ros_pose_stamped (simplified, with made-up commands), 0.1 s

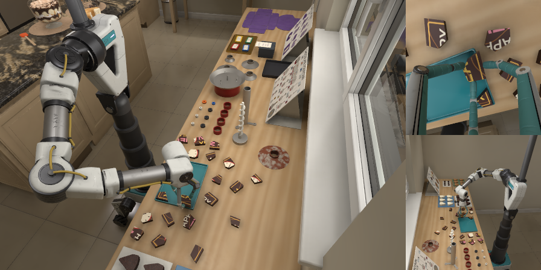R 417 -283 52, 0 0 -100, -76 -65 0, 41, tips 0 -25 200, 24 14 200, -24 14 199. Base. Camera 703 -763 1002, -25 65 -72, 95 31 -5
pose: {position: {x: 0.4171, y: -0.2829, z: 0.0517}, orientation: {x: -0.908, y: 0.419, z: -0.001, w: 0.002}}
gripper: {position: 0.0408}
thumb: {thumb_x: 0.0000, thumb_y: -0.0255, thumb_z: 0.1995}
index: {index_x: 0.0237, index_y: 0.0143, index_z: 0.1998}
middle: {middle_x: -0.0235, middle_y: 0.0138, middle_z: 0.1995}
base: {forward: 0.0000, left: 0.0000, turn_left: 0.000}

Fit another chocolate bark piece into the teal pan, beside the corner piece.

pose: {position: {x: 0.3789, y: -0.2649, z: 0.0506}, orientation: {x: -0.774, y: 0.633, z: 0.003, w: -0.002}}
gripper: {position: 0.0260}
thumb: {thumb_x: 0.0000, thumb_y: -0.0202, thumb_z: 0.1987}
index: {index_x: 0.0166, index_y: 0.0096, index_z: 0.1979}
middle: {middle_x: -0.0175, middle_y: 0.0101, middle_z: 0.1978}
